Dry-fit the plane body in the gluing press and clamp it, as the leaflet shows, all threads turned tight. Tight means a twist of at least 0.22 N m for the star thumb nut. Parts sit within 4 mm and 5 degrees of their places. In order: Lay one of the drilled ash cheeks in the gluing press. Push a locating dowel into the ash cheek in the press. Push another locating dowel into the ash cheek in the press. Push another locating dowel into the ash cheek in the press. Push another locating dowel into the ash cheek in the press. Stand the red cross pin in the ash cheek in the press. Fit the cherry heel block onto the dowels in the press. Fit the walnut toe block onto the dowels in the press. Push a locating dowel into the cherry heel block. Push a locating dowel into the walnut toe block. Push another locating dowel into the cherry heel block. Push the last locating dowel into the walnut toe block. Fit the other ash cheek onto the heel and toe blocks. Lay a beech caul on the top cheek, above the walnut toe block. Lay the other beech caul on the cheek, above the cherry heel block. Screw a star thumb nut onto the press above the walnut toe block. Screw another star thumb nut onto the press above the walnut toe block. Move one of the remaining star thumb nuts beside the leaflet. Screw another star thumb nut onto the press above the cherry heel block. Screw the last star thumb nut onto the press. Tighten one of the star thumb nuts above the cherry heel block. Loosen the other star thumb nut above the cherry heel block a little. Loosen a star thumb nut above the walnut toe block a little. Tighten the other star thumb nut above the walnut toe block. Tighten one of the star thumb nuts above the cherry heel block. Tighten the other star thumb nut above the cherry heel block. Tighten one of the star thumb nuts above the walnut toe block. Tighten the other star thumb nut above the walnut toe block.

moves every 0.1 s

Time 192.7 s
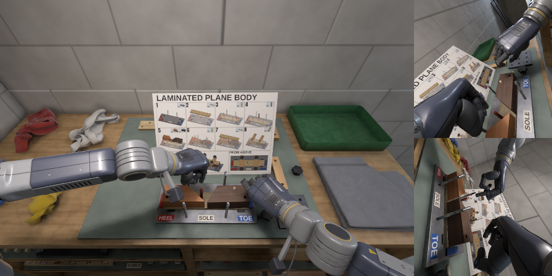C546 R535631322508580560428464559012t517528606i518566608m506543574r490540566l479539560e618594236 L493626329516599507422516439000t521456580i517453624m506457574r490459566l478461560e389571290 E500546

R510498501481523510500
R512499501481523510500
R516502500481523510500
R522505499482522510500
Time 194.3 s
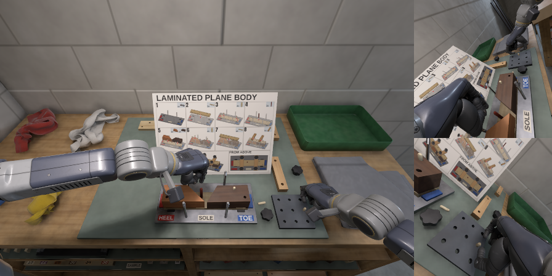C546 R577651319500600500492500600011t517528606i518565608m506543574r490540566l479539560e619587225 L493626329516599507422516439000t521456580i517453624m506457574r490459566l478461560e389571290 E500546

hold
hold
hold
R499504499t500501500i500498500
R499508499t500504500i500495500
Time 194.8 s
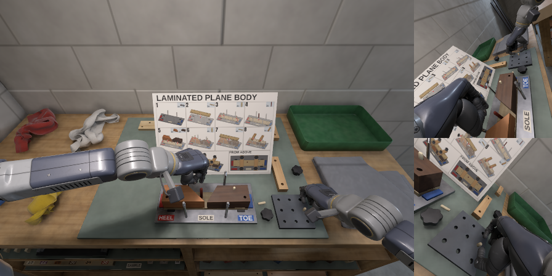C546 R577653319500600500492500600010t517529606i518564608m506543574r490540566l479539560e618588225 L493626329516599507422516439000t521456580i517453624m506457574r490459566l478461560e389571290 E500546

R499509499t500504500i500495500
R499507500500501500500t500504500i500495500
R500504500i501495500
R500501499t500502500i501495500
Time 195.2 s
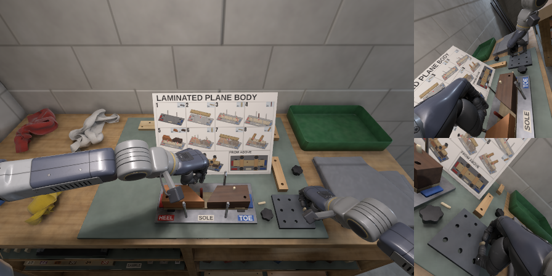C546 R577655319500600500493500600002t517533606i518558608m507543574r490540566l479539560e617590225 L493626329516599507422516439000t521456580i517453624m506457574r490459566l478461560e389571290 E500546

Rt500502500i501495500
Rt500503500i500495499
Rt500501500i500499499
Rt500501499i500498498r500500499l500500499
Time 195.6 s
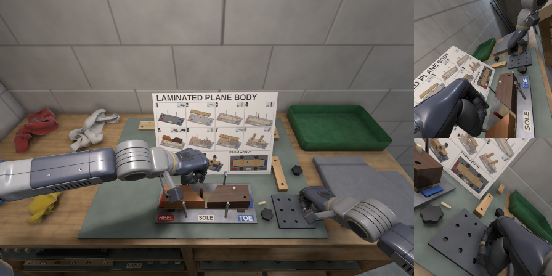C546 R577655319500600500493500600000t517535607i519555608m507543574r490540566l479539560e617590225 L493626329516599507422516439000t521456580i517453624m506457574r490459566l478461560e389571290 E500546

Rt501503497i501496497m500500498r500500497l500500498
Rt501505497i501494497m500500497l501500497
Rm500500497r500500497
R499495499t500505498i501494497m500500497r500500497l501501497
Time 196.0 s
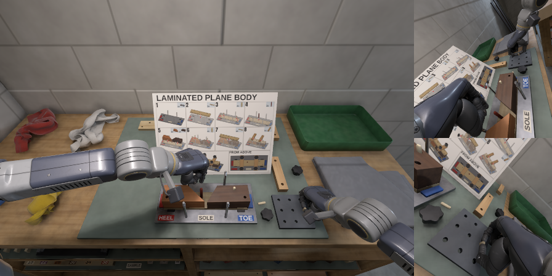C546 R577655319500600500493500600000t518535605i519554608m507543571r490540563l479539557e617590225 L493626329516599507422516439000t521456580i517453624m506457574r490459566l478461560e389571290 E500546

R499490499t500506498m500500497r500500497
R500486499i501494497m500500497r500500497l500500498
R500484498m500500497r500501497l500500498
R499489499
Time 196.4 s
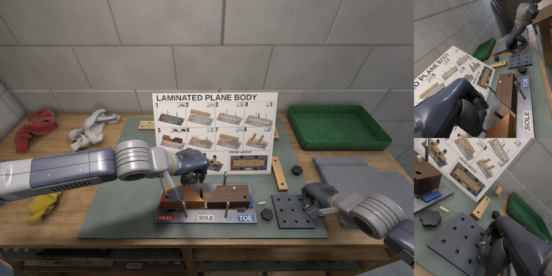C546 R577649319500600500493500600000t517536606i519554608m507543567r490541559l479540554e619587225 L493626329516599507422516439000t521456580i517453624m506457574r490459566l478461560e389571290 E500546

R499496499m500500497r500501498l500501498
hold
hold
R492494500m500501498r500501498l500501499 L490496499
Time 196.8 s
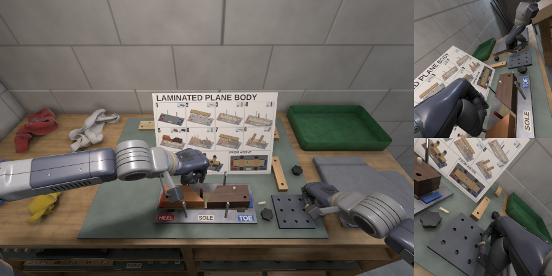C546 R577649319500600500493500600000t517536606i519554608m507543564r490541557l478541552e619587225 L493626329516599507422516439000t521456580i517453624m506457574r490459566l478461560e389571290 E500546

R483487501 L479491499
R472479503 L466487499
R464473504501501500500 L457484499
R459470504e500510540 L452481499
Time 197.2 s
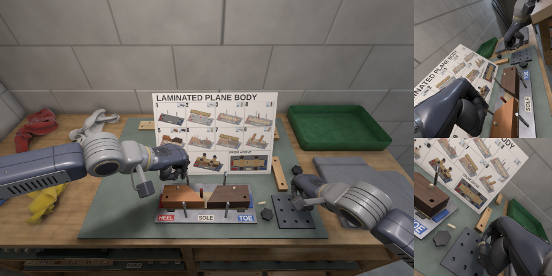C546 R564639320499600501494499600000t517536606i519554608m507544563r490542556l478542551e619591233 L477620329516599507422517439000t521456580i517453624m506457574r490459566l478461560e380562279 E500546

R458469504m500501500r499501500l500500499e499507549 L451480499
R457469504501501500500e494507557 L451480499
R457469504e489505563 L451481500
R456471504e483501568 L454482499
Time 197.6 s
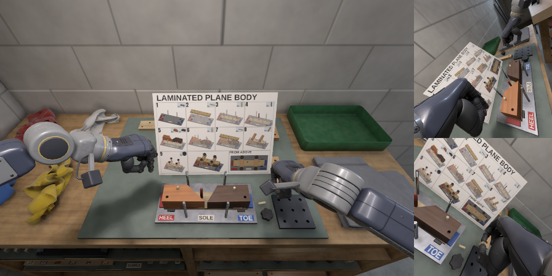C546 R545626323499600502495498600000t517536606i519554608m507545563r490543556l478542551e617593256 L456611329516598507423517439000t521456580i517453624m506457574r490459566l478461560e372559258 E500546

R455474504500501500500e475498570 L459484499
R452480503501501500500e467497568 L468487499
R450486502e459497563 L477490499
R449494501501500500500e453498556 L488494499
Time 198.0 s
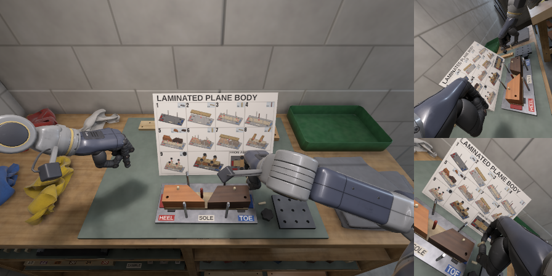C546 R525618324499600503496497600000t517536606i519554608m507545563r490543556l478542551e603592285 L443606329516598507422517439000t521456580i517453624m506457574r490459566l478461560e371562247 E500546

R448501499e450500547
R448508498e449502537 L500500499
R449512497501501501500e449503528
R449513497e449504522
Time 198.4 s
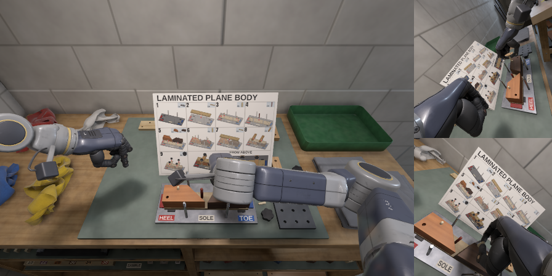C546 R502622324499600504498496600000t517536606i519554608m507545563r490543556l478542551e581593303 L443606329516599507422516439000t521456580i517453624m506457574r490459566l478461560e371562247 E500546

R449513497e449503517
R450514497e450503512
R452514497501500501500e452502508
R457512497501501501500e457500505
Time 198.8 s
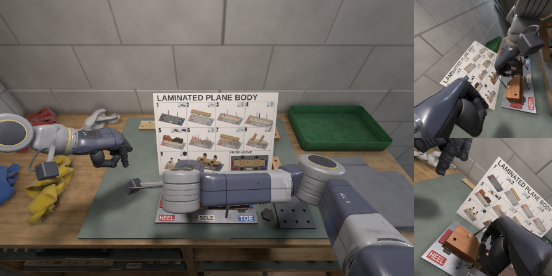C546 R480628323499600504498496600000t517536606i519554608m507545563r490543556l478542551e559594309 L443606329516599507422517439000t521456580i517453624m506457574r490459566l478461560e371562247 E500546

R463509498
R473509498
R482511498
R491512499
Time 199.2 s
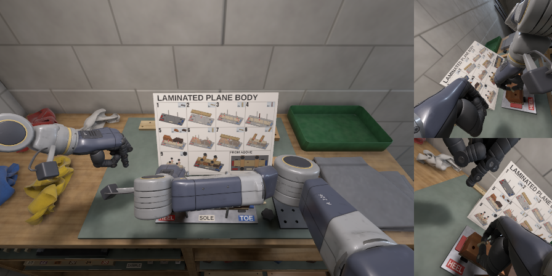C546 R469633323499600504499496600000t517536606i519554608m507545563r490543556l478542551e547595309 L443606329516599507422517439000t521456580i517453624m506457574r490459566l478461560e371562247 E500546

R498513499
R500508499
R501502499501500500500
hold
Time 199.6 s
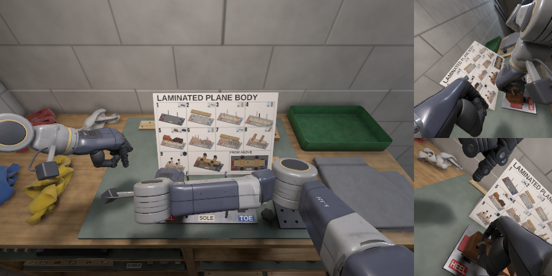C546 R468636323499600505499495600000t517536606i519554608m507545563r490543556l478542551e546596308 L443606329516599507422516439000t521456580i517453624m506457574r490459566l478461560e371562247 E500546

hold
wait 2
R502499499 L502499499
L503499499
hold
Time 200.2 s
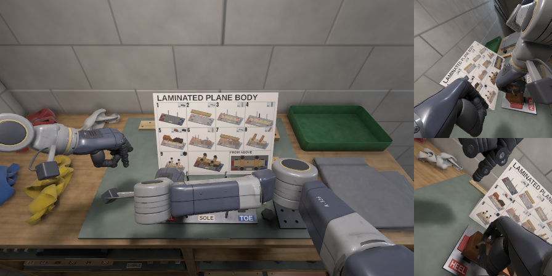C546 R469636323499600505499495600000t517536606i519554608m507545563r490543556l478542551e546596308 L444606329516599507422517439000t521456580i517453624m506457574r490459566l478461560e371562247 E500546

hold
hold
R502501498
R502502498
R502503498
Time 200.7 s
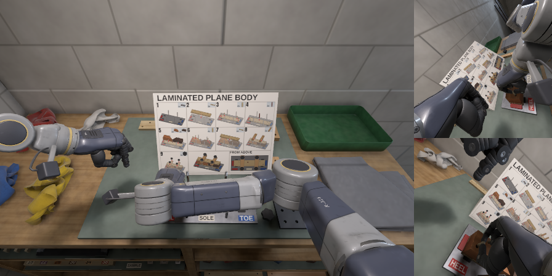C546 R469637323499600505499495600000t517536606i519554608m507545563r490543556l478542551e547597308 L444606329516599507422517439000t521456580i517453624m506457574r490459566l478461560e371562247 E500546

R502504499
R501504499
R501503499
R501502499
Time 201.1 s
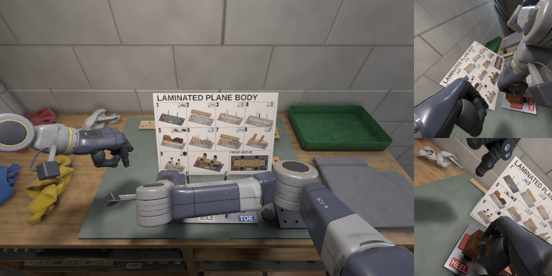C546 R469638323499600505499495600000t517536606i519554608m507545563r490543556l478542551e547597307 L444606329516599507422517439000t521456580i517453624m506457574r490459566l478461560e371562247 E500546

hold
R501500499
hold
Rt501506497i501493496
R501502499t502509495i502490494
R501503499t502510495
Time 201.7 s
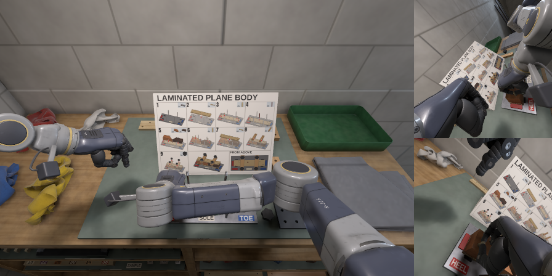C546 R469639323499600505499495600000t517536605i519554608m507545563r490543556l478542551e547598307 L444606329516599507422517439000t521456580i517453624m506457574r490459566l478461560e371562247 E500546

R501505499i502489494
R501506499
hold
hold
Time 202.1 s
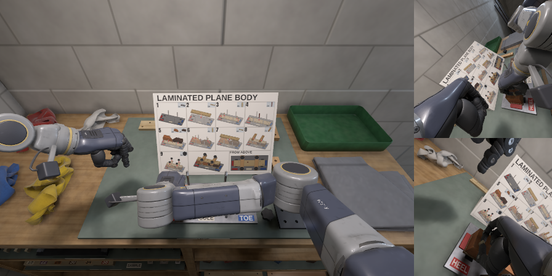C546 R469640323499600505499495600000t518536605i520553608m507545563r490543556l478542551e547598307 L444606329516599507422517439000t521456580i517453624m506457574r490459566l478461560e371562247 E500546

R501500499
hold
hold
R501500499
R501499499
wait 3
Rt501507496i501492495
Rt500502499i500498499
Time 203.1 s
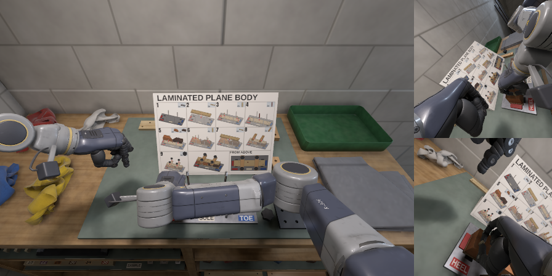C546 R469639323499600505499495600000t518536606i521553608m507545563r490543556l478542551e547598307 L444606329516599507422517439000t521456580i517453624m506457574r490459566l478461560e371562247 E500546

Rt500499500i500501500
Rt500498500i499502500
Rt500496501i499503500
R501500499t500495502i499505500m500500501
